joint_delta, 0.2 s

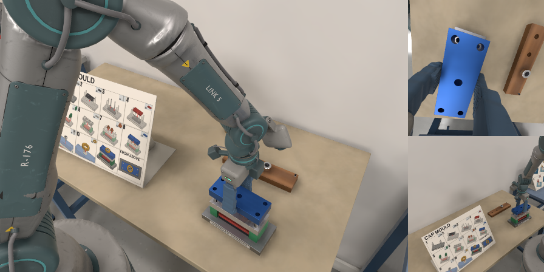R joints 13 25 123 6 27 62, 489 -93 129, 10 2 -99, 98 18 10, 59. Torso joints 246. Base. Camera 138 -391 758, 45 57 -69, 75 -66 -6

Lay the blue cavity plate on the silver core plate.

R499501500497500503490 B500500500
